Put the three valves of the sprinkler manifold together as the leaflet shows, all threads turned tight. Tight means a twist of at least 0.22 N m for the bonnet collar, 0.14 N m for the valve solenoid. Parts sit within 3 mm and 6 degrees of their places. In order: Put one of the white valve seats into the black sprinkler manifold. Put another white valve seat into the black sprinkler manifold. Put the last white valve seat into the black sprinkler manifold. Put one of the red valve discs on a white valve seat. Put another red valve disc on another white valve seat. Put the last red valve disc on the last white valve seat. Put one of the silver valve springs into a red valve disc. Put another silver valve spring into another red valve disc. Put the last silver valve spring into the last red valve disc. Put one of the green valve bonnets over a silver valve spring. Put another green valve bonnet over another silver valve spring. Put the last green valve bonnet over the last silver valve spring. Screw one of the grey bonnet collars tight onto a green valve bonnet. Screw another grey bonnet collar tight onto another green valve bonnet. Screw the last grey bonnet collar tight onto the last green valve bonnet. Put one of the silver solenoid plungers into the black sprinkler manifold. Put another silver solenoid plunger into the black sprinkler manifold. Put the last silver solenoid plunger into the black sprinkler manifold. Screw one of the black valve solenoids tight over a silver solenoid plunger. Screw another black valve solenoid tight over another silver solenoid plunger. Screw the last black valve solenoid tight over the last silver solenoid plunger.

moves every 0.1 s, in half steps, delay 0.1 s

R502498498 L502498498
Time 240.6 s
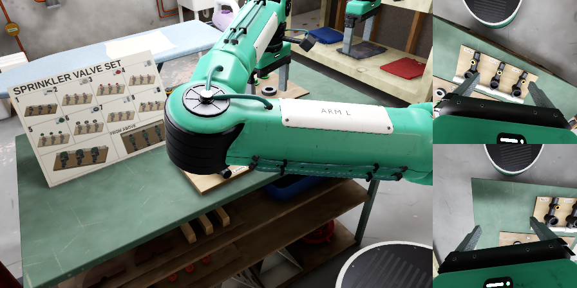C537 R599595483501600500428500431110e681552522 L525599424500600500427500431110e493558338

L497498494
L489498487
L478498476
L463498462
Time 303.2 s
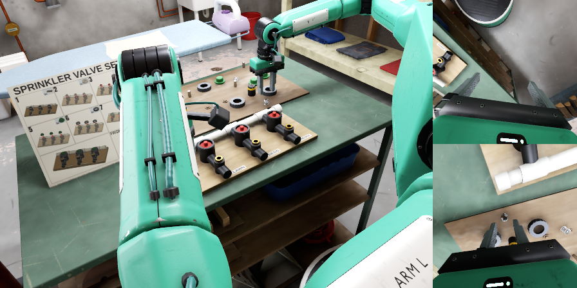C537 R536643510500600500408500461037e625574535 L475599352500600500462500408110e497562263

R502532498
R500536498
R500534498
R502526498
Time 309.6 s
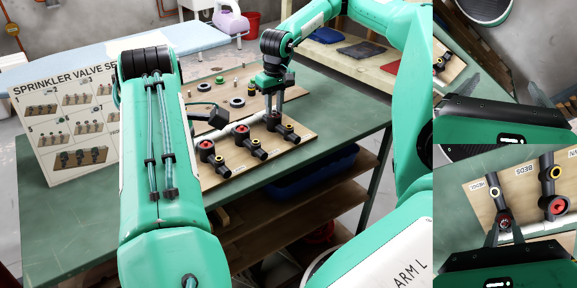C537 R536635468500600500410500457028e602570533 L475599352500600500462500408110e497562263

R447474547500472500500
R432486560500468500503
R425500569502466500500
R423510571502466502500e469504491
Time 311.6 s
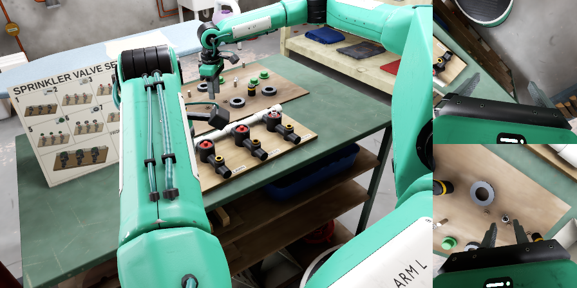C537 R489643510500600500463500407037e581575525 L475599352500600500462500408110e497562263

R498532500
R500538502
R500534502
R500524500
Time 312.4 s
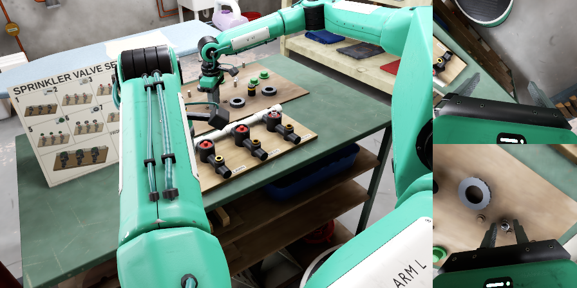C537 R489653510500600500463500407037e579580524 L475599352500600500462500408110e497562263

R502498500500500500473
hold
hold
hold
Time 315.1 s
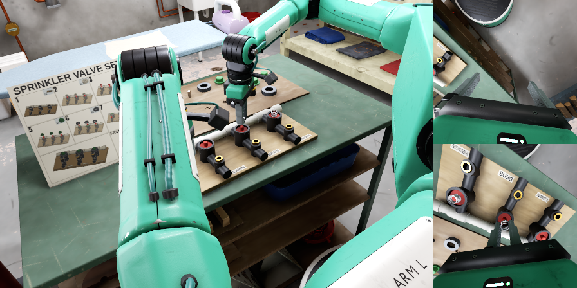C537 R510632451500600500463500407018e572568520 L475599352500600500462500408110e497562263

R500506502
R502508502
R502506502
R502506500
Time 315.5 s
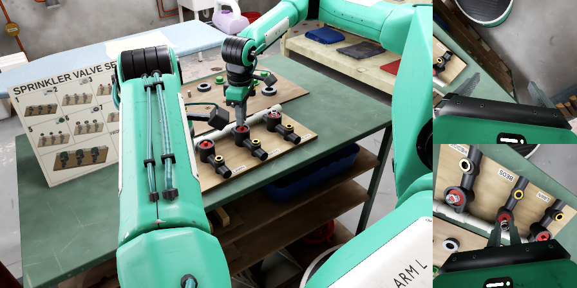C537 R510634451500600500463500407018e572569520 L475599352500600500462500408110e497562263

R502508500
R502508500
R502508500
R502508500
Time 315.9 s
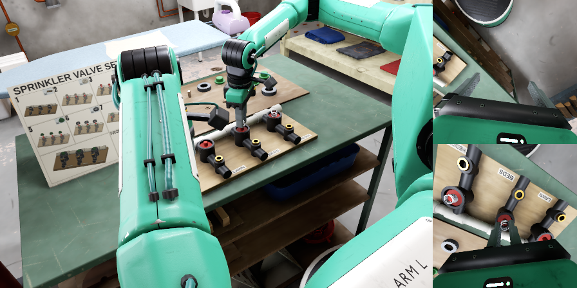C537 R510636451500600500463500407018e572570520 L475599352500600500462500408110e497562263

R502508500
R502508500
R502508500
R502506500500500500510
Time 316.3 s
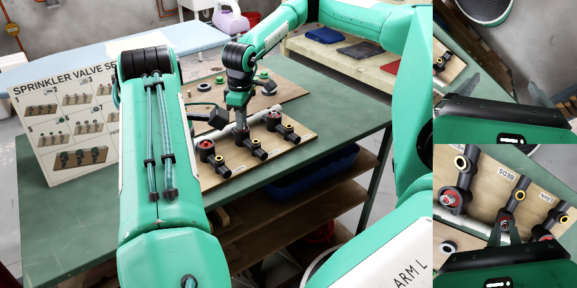C537 R510638451500600500462500407018e571571520 L475599352500600500462500408110e497562263

hold
hold
hold
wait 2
R502486502500502500500
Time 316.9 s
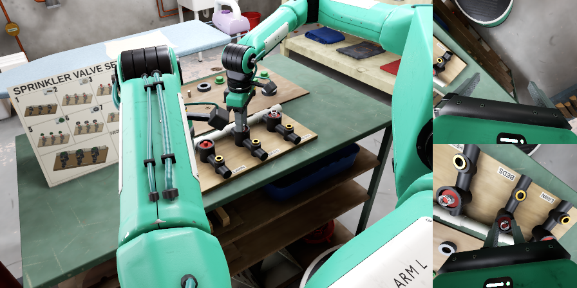C537 R510639451500600500463500407028e571571520 L475599352500600500462500408110e497562263

R503474510
R503468528500506500500
R503466553500510500500e534482519
R502474581500510500500e550486527
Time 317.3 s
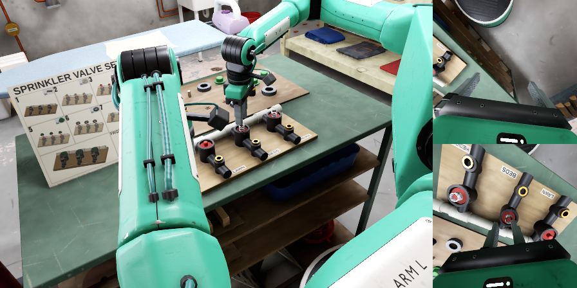C537 R510633455500600500459500409028e574569521 L475599351500600500462500408110e497562263

R502486601500512500503e561496532
R503500613500512500500e563504530
R503508617500512500500
R501510619500514500500
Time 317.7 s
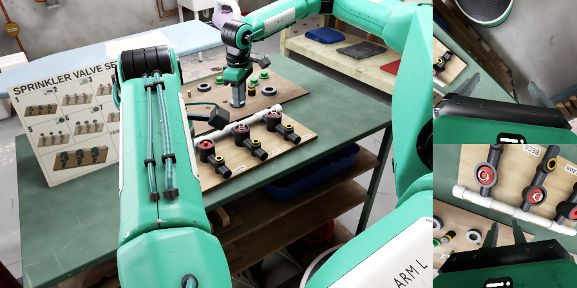C537 R511632481500600499450500413031e590569529 L475599352500600500462500408110e497562263

R501512619502514502503
R503514619502512502500
R503514617502512500500
R503512617500512500500e522502506
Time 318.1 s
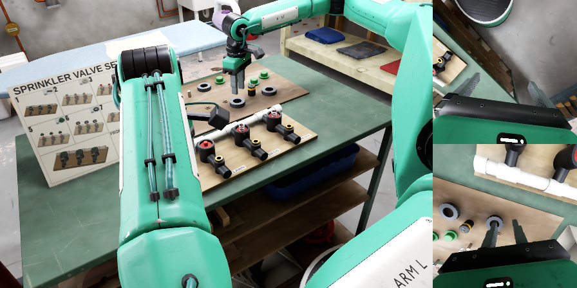C537 R511635507500600500442500419034e600571532 L475599352500600500462500408110e497562263

R503512617500512500503
R503512617502514500500
R501514617502514500500
R501512617502512500500
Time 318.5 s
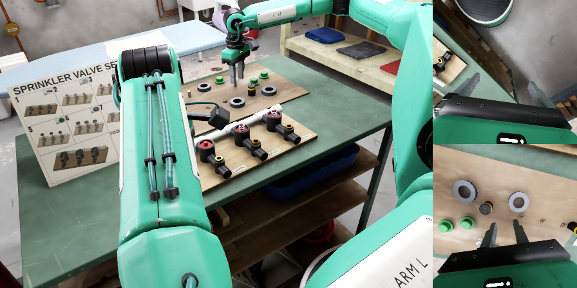C537 R511638533500600499434500425037e604573533 L475599352500600500462500408110e497562263

R501512615502512500500
R502510603502512502500
R502508587502510502500
R500506560502506500500
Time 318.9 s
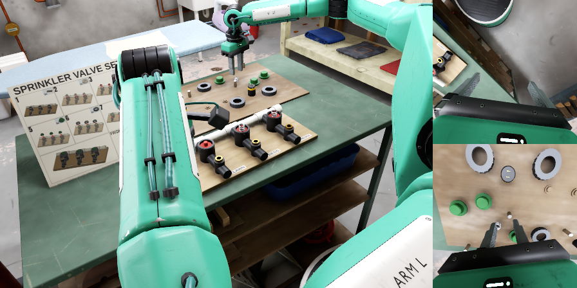C537 R512641557500600499428499431037e601575533 L475599352500600500462500408110e497562263

R499502536502504500500
R498500516
hold
hold
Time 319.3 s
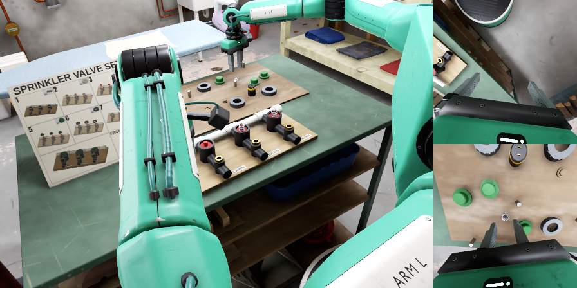C537 R511642562500600500427500432037e599575532 L475599352500600500462500408110e497562263

hold
hold
R502496496
hold
hold
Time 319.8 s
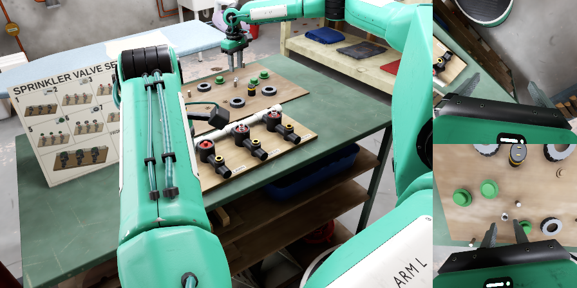C537 R511642561500600500427500432037e600575532 L475599352500600500462500408110e497562263

hold
R500504498
R500510496e492498499
R502522496
R502530496
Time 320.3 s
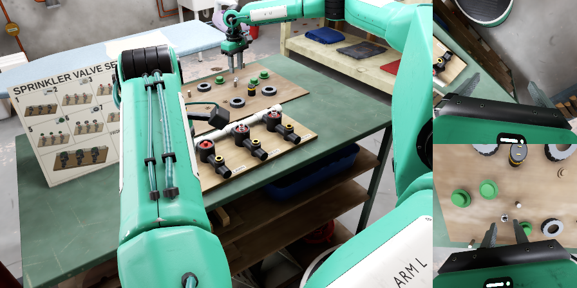C537 R511644561500600500427500432037e599575532 L475599352500600500462500408110e497562263

R502536498
R502534498
R502524498
R502514498
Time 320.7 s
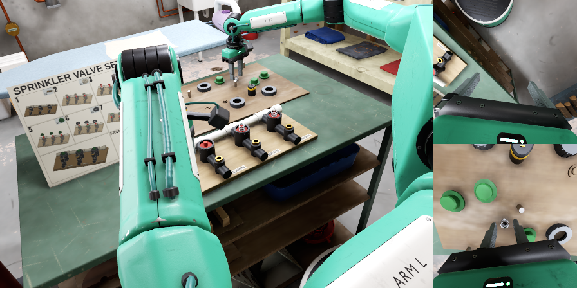C537 R512652561500600500427500432037e599578532 L475599352500600500462500408110e497562263

R500504498
hold
hold
R502498500500500500473
hold
